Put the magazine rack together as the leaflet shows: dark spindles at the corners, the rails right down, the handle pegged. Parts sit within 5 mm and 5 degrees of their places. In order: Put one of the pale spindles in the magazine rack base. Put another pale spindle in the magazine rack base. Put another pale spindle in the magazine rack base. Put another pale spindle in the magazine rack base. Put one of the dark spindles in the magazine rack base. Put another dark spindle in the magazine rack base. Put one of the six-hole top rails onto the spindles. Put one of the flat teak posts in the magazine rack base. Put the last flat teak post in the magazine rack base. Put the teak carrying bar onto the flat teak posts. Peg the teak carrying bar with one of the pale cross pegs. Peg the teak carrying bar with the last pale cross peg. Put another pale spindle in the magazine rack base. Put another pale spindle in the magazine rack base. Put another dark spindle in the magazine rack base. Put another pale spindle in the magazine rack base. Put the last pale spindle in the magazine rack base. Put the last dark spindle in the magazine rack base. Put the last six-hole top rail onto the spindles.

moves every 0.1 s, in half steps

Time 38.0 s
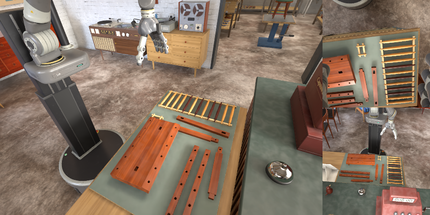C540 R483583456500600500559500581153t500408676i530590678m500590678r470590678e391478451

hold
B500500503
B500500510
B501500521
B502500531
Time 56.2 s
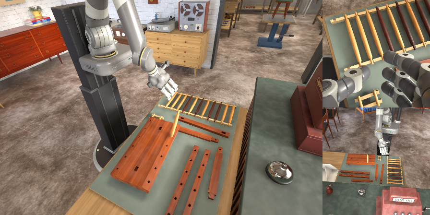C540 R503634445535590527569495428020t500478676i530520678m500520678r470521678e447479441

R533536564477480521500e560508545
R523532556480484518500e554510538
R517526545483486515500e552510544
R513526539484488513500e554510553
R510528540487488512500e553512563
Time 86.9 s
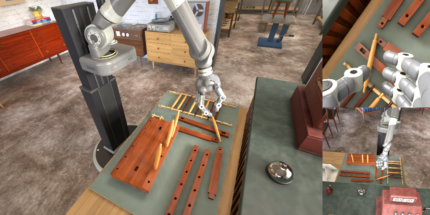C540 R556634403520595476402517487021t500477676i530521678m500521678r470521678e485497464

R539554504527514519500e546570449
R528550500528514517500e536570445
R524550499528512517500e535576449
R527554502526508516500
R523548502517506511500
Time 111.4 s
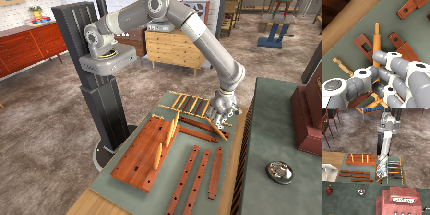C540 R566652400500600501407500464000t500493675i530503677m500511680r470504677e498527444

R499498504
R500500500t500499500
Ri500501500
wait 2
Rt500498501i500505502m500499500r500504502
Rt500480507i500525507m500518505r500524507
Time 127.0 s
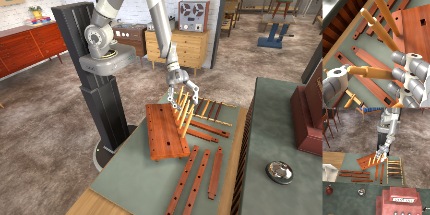C540 R525630412529579445405529491062t500452676i530531678m500537679r470531678e473485472

R563510531536506486500t500497499i500488500m500498499r500488500
R562512528535508488500t500502500i500500499m500499499r500501500
R548510519524506492500t500502499r500503499
R533508515517506496500t500510499i500500499m500494499r500497498
R527506515514506497500t500509499i500497500r500495499
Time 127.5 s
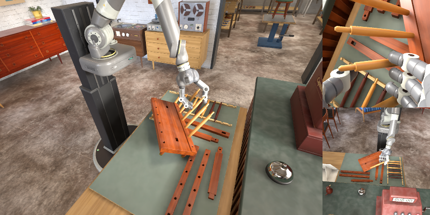C540 R539633418532587463407537505050t500458675i530527677m500531678r470528678e475486469

R526506516514506497500t500507499i500496500m500495499r500494499
R525510514514506497500t500506499i500496499m500496499r500495499
R527510513511506498500t500506499i500495499m500495499r500495499
R530510516513508501500t500507499r500495500
R537508521513510501500t500507499i500496500m500496500r500494499
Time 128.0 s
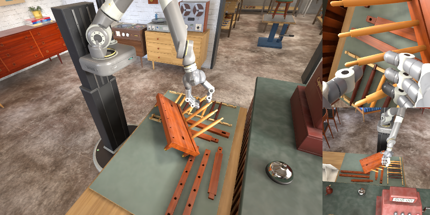C540 R547635422532591473408537514035t500466674i530520676m500524676r470521677e483494485

R536512518513510501500t500507499i500496500m500495500r500495499
R534514511512510502500t500507499i500495500m500495500r500495499
R550522520517514507500t500507499i500495500m500495500r500495500
R572532535522518511500t500507499m500495500r500496500
R583542541523518518500t500507498i500497499m500494499
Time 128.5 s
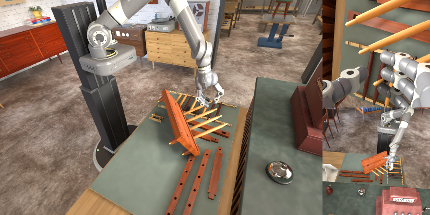C540 R562642429522596485409526532018t500476673i530514677m500517677r470514676e495510497

R579544535521518523500t500508498m500495499
R569546533520514525500t500507498i500498499r500499499
R560548538518510524500t500506499m500499500
R547544529514508518500t500505499m500499500r500498499
R530536518511504511500t500505499i500499500
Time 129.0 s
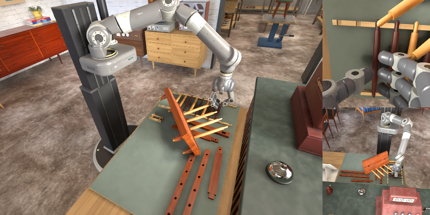C540 R578654438499600499410500544005t500484671i530511675m500512675r470512675e508537493

R513522510t500493505i500511503m500508503r500508503
R503508503t500492505i500513504
Ri500513504m500507502
Ri500511503
R498500499500502500500
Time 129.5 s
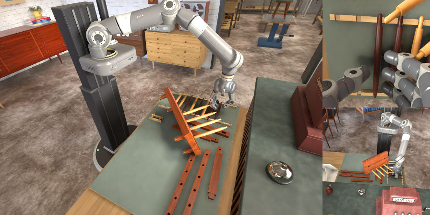C540 R579656439499600501410498544019t500478676i530522679m500520678r470520678e509541491

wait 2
Ri500504500
Ri500503500
R498510499i500502500
R497522501
R497534501i500502500
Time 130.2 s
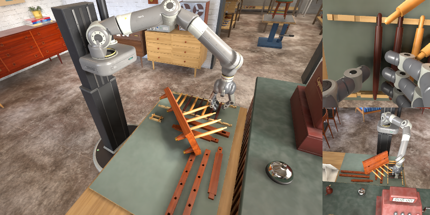C540 R579658439498600501411498545020t500478676i530522678m500520678r470520678e509543490

R498542499i500502500
R496538499i500501500
R498526499501500498500t500501500m500498500r500499500
R498514499t500504500i500496500m500495500r500495500
R497508501i500497501m500495500
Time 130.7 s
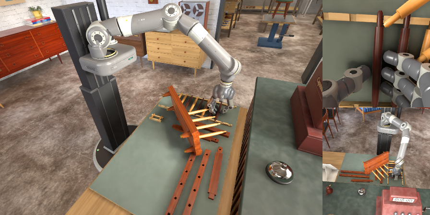C540 R579666439498600501411498545017t500478676i530519677m500518678r470519678e510548489

Rt500504500i500497501m500495500r500495500
Rt500504500i500497501m500501500r500501500
R500506500t500507498i500498499m500496499r500496499
Rt500517492i500493496m500491496r500491496
Rt500526487i500487494m500485494r500485494
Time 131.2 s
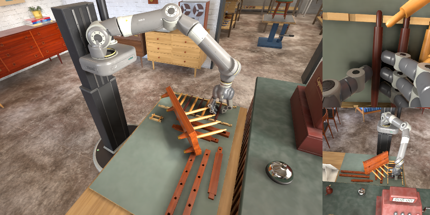C540 R579666439498600501411498545011t500482676i530516678m500516678r470516678e510548489

Rt500526486i500487494m500484493r500485493
Rt500526487i500486495m500484494r500484494
Rr500485494
hold
R500492500
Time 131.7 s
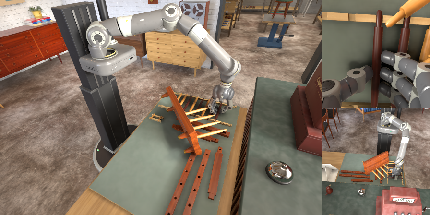C540 R579666439498600501411498545009t500483675i530515677m500515678r470515677e510548489

R498478499
R493454497496496499500
R486430492493492497500
R473416485485486494500
R461416478479480494500
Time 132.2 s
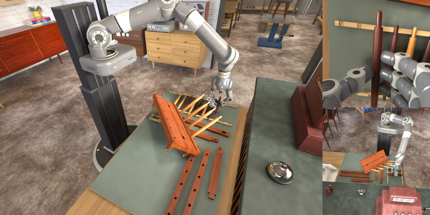C540 R574650437502600493407505537009t500483675i530515678m500515678r470515677e507535495

R454420474474476494500
R451428470474476494500
R448432467472476494500
R444432461472476494500
R439434459472476494500
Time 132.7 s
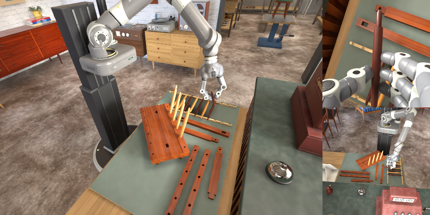C540 R560630427514594470402518511009t500483675i530515678m500515678r470515677e494513507

R435436453472476494500
R430440447474478494500
R430442443474480494500
R430448443474480494500
R429454440477480493500
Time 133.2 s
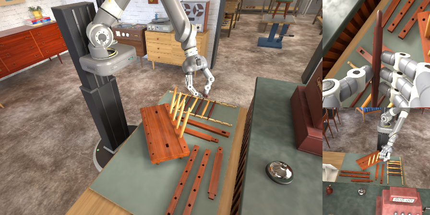C540 R541613412529584453404524485009t500483675i530515678m500515678r470515677e477492504

R431462439479480494500
R433466440481482495500
R439472446482486495500
R446476451482488495500e444464424
R449482450484486496500i500485493r500487495e451474432
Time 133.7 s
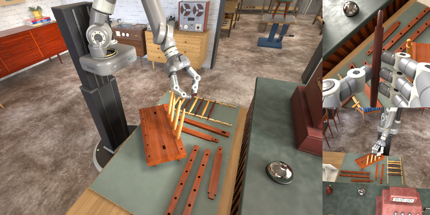C540 R525605397540573445409524466009t500483675i530515678m500515678r470514677e459476481

R448484446485486494500
R446486445486486492500
R446490445486486492500
R440492438485484494500
R438494433483482493500
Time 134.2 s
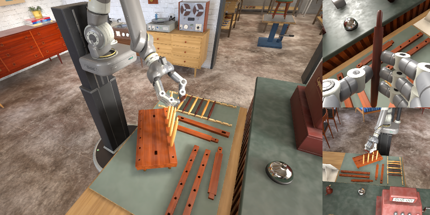C540 R510600381552562441416523450009t500483675i530515677m500515678r470514678e448472465

R436494428482482491500
R433498423480480490500e508520430
R433506418480480490500
R435512414480480490500
R436516411480480490500
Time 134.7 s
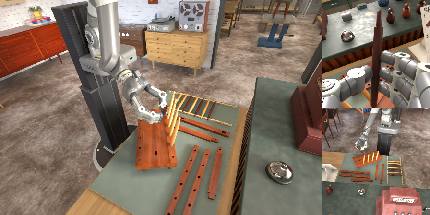C540 R492601359568546442429518432009t500483675i530515677m500515678r470514678e449479444

R440522410478478489500e508568381
R447530411476478489500e499582375
R454538414476476489500e482592375
R462544416476474489500
R472550423476474489500
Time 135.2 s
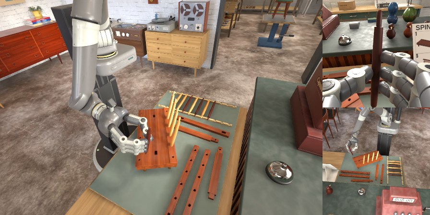C540 R480611335584527453449508414009t500483675i530515677m500515678r470514678e445501411

R488556431478478489500
R507564443481484493500
R519564456489490496500e497590452
R519550478494496498500
R514530492
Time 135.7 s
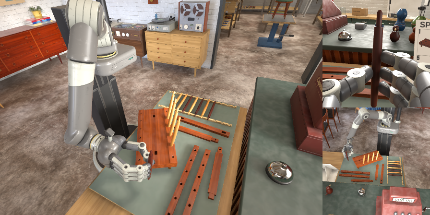C540 R482626324591517462461501408009t500483675i530515677m500515678r470514678e440526393

hold
hold
R502500501
hold
R504498501
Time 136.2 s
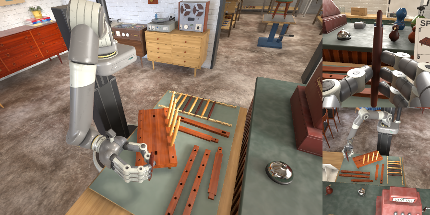C540 R482626324590517461460500408009t500483675i530515677m500515678r470514678e440527393

R509490505500498500500
R519484518500494500500
R536480533499484502500
R548484547499476502500e525488514
R551488550499472502500
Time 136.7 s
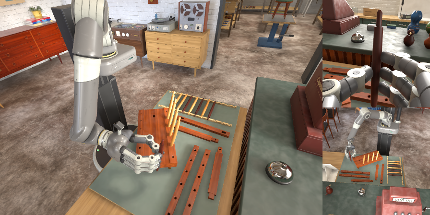C540 R492623333595518474473499404009t500483675i530515677m500515678r470514678e444524396

R550494549499468502500
R546498548499466502500
R545506550502468501500
R545512554502470501500e523520501
R541518550500476500500e525520501
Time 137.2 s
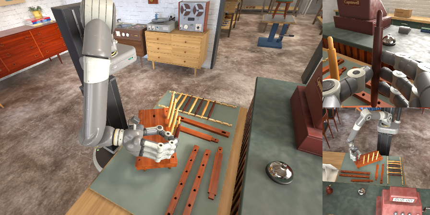C540 R505624348598519502503499400009t500483675i530515677m500515678r470514678e449526397

R526518532500486500500e516518498
R511514515
R502506505500498500500
R501502503
hold
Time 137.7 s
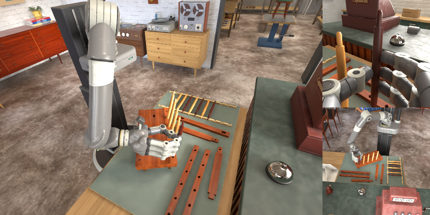C540 R507627351598519507507500400009t500483675i530515677m500515678r470514678e451529396

hold
R498508499
R496518499
R494524498
R494526500
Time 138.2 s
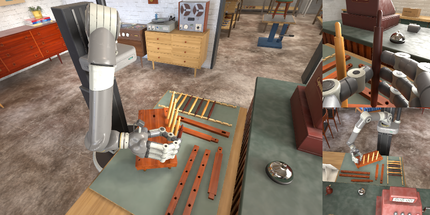C540 R506631351598519507507500400009t500483675i530515677m500515678r470514678e451531395

R496526500
R496520500
R497512501
R500504500
Ri500487495r500485494
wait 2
